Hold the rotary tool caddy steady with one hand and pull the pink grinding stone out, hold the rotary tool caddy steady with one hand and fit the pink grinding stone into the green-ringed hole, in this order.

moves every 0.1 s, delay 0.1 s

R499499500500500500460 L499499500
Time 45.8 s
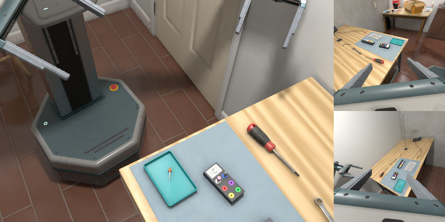C555 R464610365585547477456539419128e361634336 L569664429466559427409498541128e558673539

R503508498499499500460 L498502493500501500500
R511521495497497501460 L497506482501503499500
R520537491495494503460 L495512468502506498500
R528549488493493504460 L494516456502508498500
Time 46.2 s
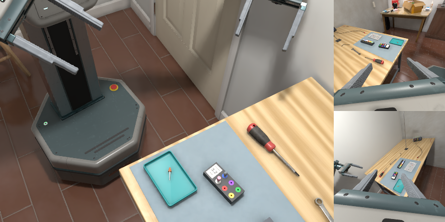C555 R466613365585547477458538418073e361636336 L569665427465560428410498543128e558673537

R533557486492492504461 L492519449502510498500
R535561486492491504500 L492521446502510497500
R536562487491490504500 L491522445502511497500
R536562487491490504500 L490523444503511497500
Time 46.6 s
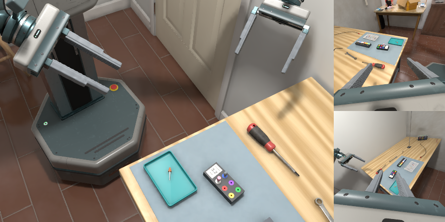C555 R478633360585550482465528411033e363652338 L567672409458563434415499553128e560675516

R536562487491491504500 L489523444503511497500
R537563486491491504500e507535510 L489524444503511497500
R538562486492491503500 L489525445502510497500
R538562486492492503500 L488525445502509497500
